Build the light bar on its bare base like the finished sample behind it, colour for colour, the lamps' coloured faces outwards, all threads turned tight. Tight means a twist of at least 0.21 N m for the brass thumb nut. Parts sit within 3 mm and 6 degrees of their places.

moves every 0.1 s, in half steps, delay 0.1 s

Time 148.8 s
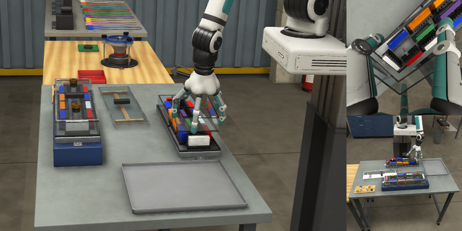C520 R528655671499598521599498514132t500424647i600467640m544559647r457558647l411471645e565502685

R503546503r503485501
R503530503m497485501
R502514504
hold
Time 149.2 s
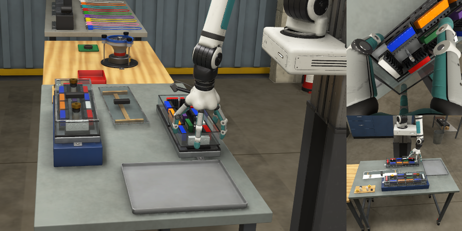C520 R529666671499598521598497518131t500423647i600467640m543558647r457558647l411471645e559510680

hold
R503496501500498500500
hold
hold
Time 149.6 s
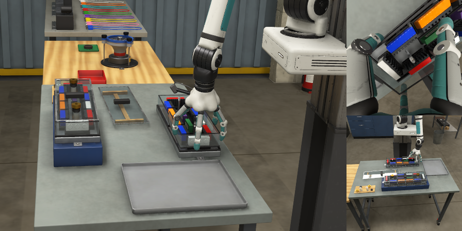C520 R529666671499598520598497518131t500423647i600467640m544558648r457557647l411471645e559510680

R501498502
R502498504503500501500
R502498504505498502500
R503502503504498500500
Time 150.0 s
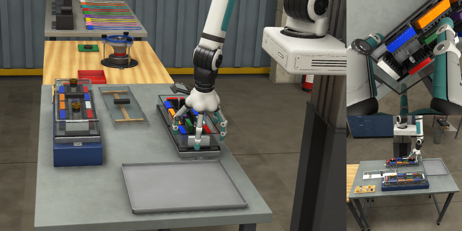C520 R529666671499598522598497519131t500423647i600467640m544558648r457557647l411471645e559510680

R503506501
R499506498
R496502495m498486500
R498502496499500503500
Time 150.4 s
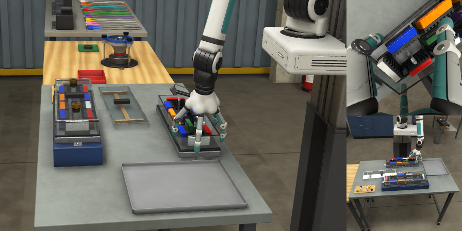C520 R528668671499597523598496519131t500423647i600467640m544558647r457557647l411471645e558511679

R500502500497500503500
R501504502495500504500
R503504503495498504500
R503504503
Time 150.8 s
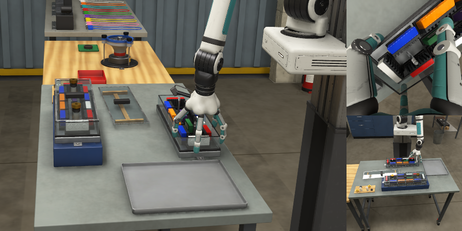C520 R528669671497598521598499519132t500423647i600467640m544558647r457558647l411471645e558512679

R502504504
R502504504498500501500
hold
hold
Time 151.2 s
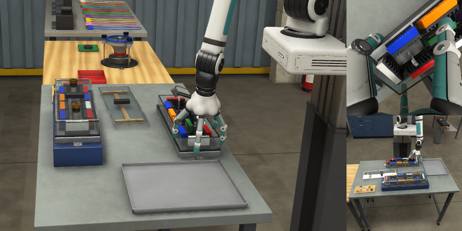C520 R528669671496598520598500519131t500423647i600467640m544558647r457557647l411471645e558512679

Rt500516501m496489501r504489501
R501498502t500506501m499495501r501495501
Rt500499500m501500500r499500500
Rm501500500r499500500
Rm501500500r499500500
R502496504t500499500m501500500r499500500
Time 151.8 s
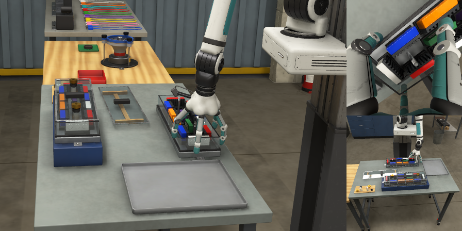C520 R528669671496598520598500519135t500421647i600467640m545559647r457559647l411471645e558512679

R502486504t500498500i501500499m502502500r498502500l498500499
R503472501t500495500i504499497m505506500r495506500l493498497
R503456501i508498494m505508499r495507499l485495492
R503444503i509497493m502505499l486496492
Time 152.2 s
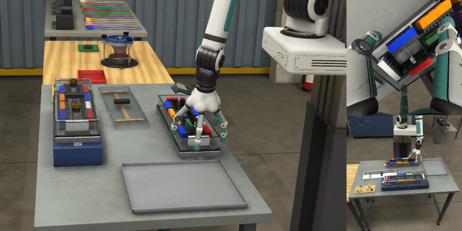C520 R528665671496598520598500519145t500417647i602467638m548564647r453563647l407470643e559510680

R502442504i507498494r499503500l487496491
R501450502t500501500i505498495l490497492
R501462502i504499496r500501500l492497493
R501474502t500501500
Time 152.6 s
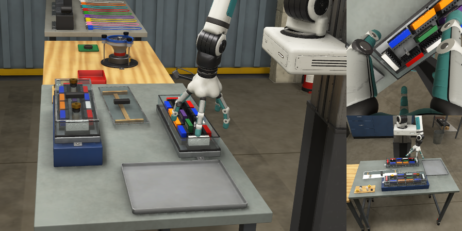C520 R528654671496598520598500519150t500416647i608465633m549567646r451567647l391465633e566502685

R501486502
hold
hold
B500499500
B502494500
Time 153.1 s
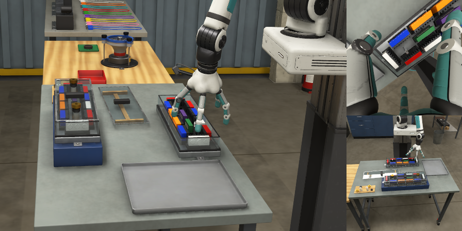C520 R528652671496598520598500519150t500417647i609465633m549567646r451567647l388463630e568500687

B507485500
B512474500
R499498507 B516463499
B519454499
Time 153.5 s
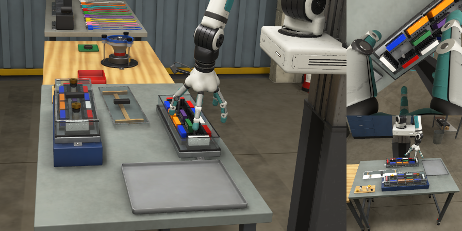C520 R526652676496598520598500519150t500417647i609465633m549567646r451567647l388463630e565500692

B522447499
B524443500
B526440500
B526440499
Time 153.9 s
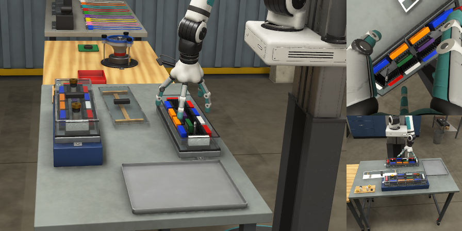C520 R514652698496598520598500519150t500417647i609465633m549567646r451567647l388463630e554500714

B525442499
B523445499
B521451499
B518458499
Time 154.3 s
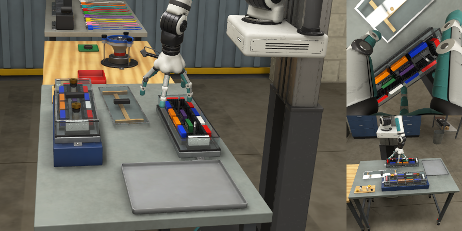C520 R501652723496598520598500519150t500417647i609465633m549567646r451567647l388463630e540500738

B514468500
B509478500
B505489500
hold
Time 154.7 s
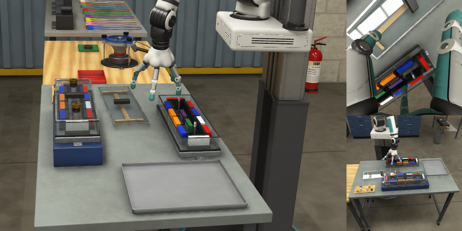C520 R493652737496598520598500519150t500417647i609465633m549567646r451567647l388463630e533500752

hold
hold
hold
hold
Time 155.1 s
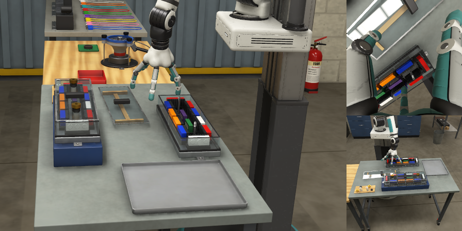C520 R493652737496598520598500519150t500417647i609465633m549567646r451567647l388463630e532500753

R498486505500502500500t500502500m498498500r501498500
R493472505498506501500t500505500m496495500r503495500
R479464513497514503500t500508500m494493500r505493500
R464464522497524503500t500510500m494492500r506492500
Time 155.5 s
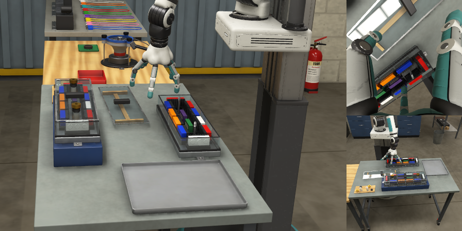C520 R492649738496598520599500517144t500419647i609465633m547565646r453565647l388463630e534498754

R447466529496532506500t500508500m494491500r506492500
R436472534494538507500t500506500m494491500r507491500
R427476538494542507500t500505500m493491500r507491500
R421480540494544507500t500506500m493491500r507491500
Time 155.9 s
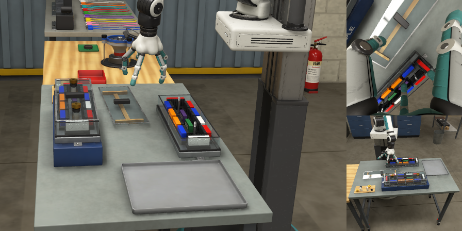C520 R481642743497598517600504494120t500430647i609465633m539554646r460555647l388463629e533496761

R420486542494544507500t500507500m493491500r507491500
R420490542494544507500t500508500m493491500r507491500
R422492542494544507500t500508500m493490500r507491500
R424494541493542505500t500508500m493490500r507490500
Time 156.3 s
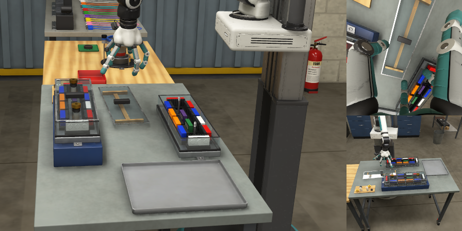C520 R463639751498599514592507461097t500438647i609465633m531543646r468544647l388463629e526499766

R428496539495538504500t500509500m493490500r507490500
R429498537495536504500t500510500m493491500r507490500
R431498536495536504500t500510500m494491500r507491500
R432500535495534504500t500510500m494491500r507491500
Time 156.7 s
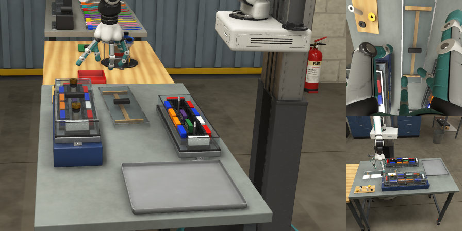C520 R447639759499599510576508436070t500450647i609465633m523532646r477532647l388463629e518504771

R435500536497532503500t500511500m493490500r507491500
R436502534496532502500t500511500m497496500r503495500
R438504533494530502500t500511500m497496500r503495500
R439506535494530502500t500511500m498497500
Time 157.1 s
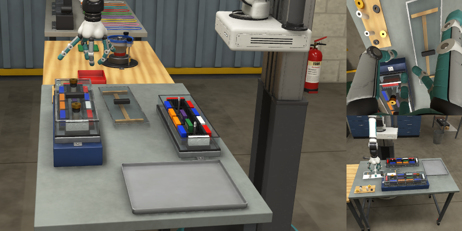C520 R432639766499600507557506418045t500463647i609465633m516522647r484522647l388463629e510512774

R442508531496528502500t500506500
R443510530496526502500t500506500
R447514529496526502500t500503499m498498499r502497499
R449516528496524502500t500506497i501499499m497495497r504495497l504502504
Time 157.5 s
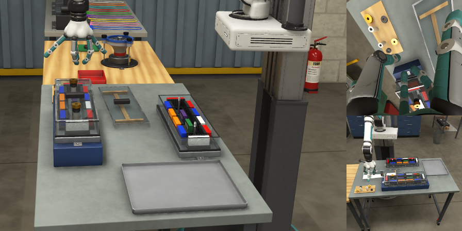C520 R418642772500600504539504408033t500474647i609465633m514519647r486520647l388463629e502521778

R454520526497522503500t500501500i504499496m500501500r500500499l499500500
R458522524498520501500t500500501m501502501r499502501
R465526519498516501500
R470528517498514501500i502499498
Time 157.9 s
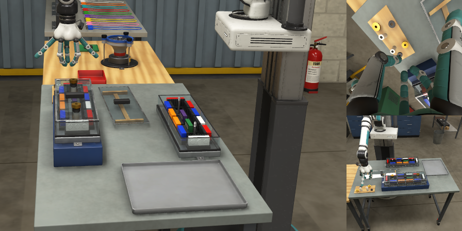C520 R408646778500600502522502403029t500477646i609465632m513518646r487518646l388464630e496532781

R474528515498512501500
R478528514498512501500
R485526511i504499496
R492524506499504503500
